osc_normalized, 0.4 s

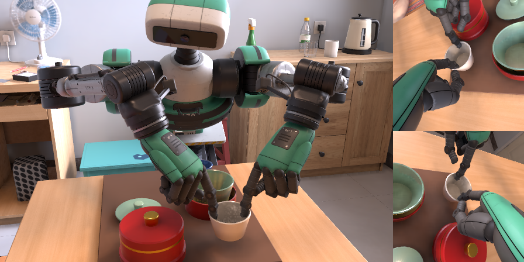R 711 -85 842, -9 -13 -99, 56 81 -16, 0, tips 33 79 94, 29 112 121, 5 40 64, -10 37 58, -22 37 54. L 710 92 839, -9 13 -99, -57 81 15, 0, tips 33 -78 95, 30 -114 120, 5 -40 64, -10 -37 59, -22 -37 54. Base. Camera 1281 -131 1194, -92 13 -36, 14 99 0

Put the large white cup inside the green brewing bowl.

[0.000, 0.000, 0.000, 0.000, 0.000, 0.000, 1.00, 0.000, 0.000, 0.000, -0.002, -0.006, 0.004, 0.000, 0.000, 0.000, 0.000, 0.000, 0.000, 0.000, 0.000, 0.000, 0.000, 0.000, 0.000, 0.000, 0.000, 0.000, 1.00, 0.000, 0.000, 0.000, -0.007, 0.004, 0.001, 0.000, 0.000, 0.000, 0.000, 0.000, 0.000, 0.000, 0.000, 0.000, 0.000, 0.000, 0.000]
